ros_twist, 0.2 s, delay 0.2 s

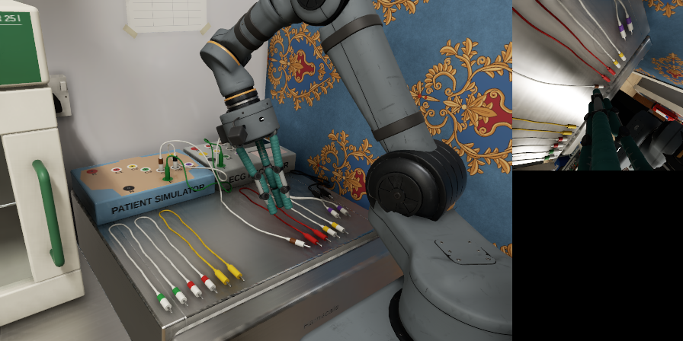R 445 -63 79, -41 -18 -90, -9 -97 23, 20. Camera -55 392 451, 72 -56 -41, -60 -80 5

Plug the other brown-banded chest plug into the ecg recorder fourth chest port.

twist: {linear: {x: -0.001, y: 0.001, z: -0.004}, angular: {x: -0.01, y: -0.02, z: 0.02}}
gripper: {position: 0.020}
